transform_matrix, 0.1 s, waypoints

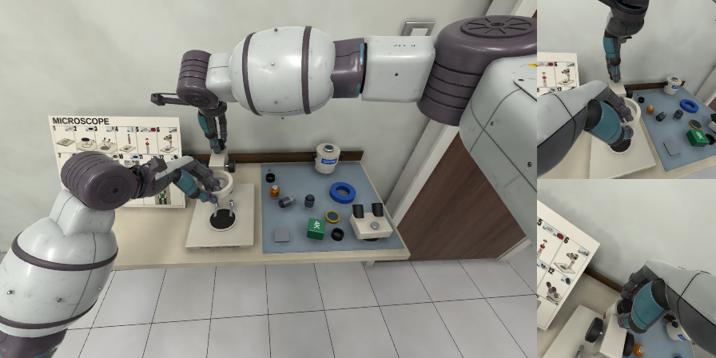R 821 119 965, 0 -1 -100, 100 -5 0, 33, tips 20 30 153, 34 83 154, 8 83 154. L 646 120 921, 1 -58 -82, -100 -2 0, 5, tips 21 -47 153, 34 -73 155, 9 -73 155. Base. Head -3 43. Camera 232 -5 1352, 73 -4 -68, -5 -100 0
right matrix: 0.054 0.999 0.004 0.821 0.998 -0.054 -0.013 0.119 -0.013 0.005 -1.000 0.965; gripper: 0.033; thumb: 0.020 0.030 0.153; index: 0.034 0.083 0.154; middle: 0.008 0.083 0.154
left matrix: 0.013 -1.000 0.013 0.646 -0.817 -0.018 -0.576 0.120 0.576 -0.003 -0.817 0.921; gripper: 0.005; thumb: 0.021 -0.047 0.153; index: 0.034 -0.073 0.155; middle: 0.009 -0.073 0.155
base: 0.000 0.000 0.000
head: -0.051 0.747

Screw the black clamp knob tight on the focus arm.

right matrix: -0.580 0.814 0.001 0.823 0.814 0.580 -0.001 0.117 -0.002 0.000 -1.000 0.965; gripper: 0.035; thumb: 0.019 0.030 0.153; index: 0.034 0.084 0.154
left matrix: 0.012 -1.000 0.011 0.646 -0.818 -0.016 -0.575 0.119 0.575 -0.002 -0.818 0.921; gripper: 0.000; thumb: 0.022 -0.062 0.148; index: 0.033 -0.067 0.153; middle: 0.009 -0.067 0.152
head: -0.047 0.747
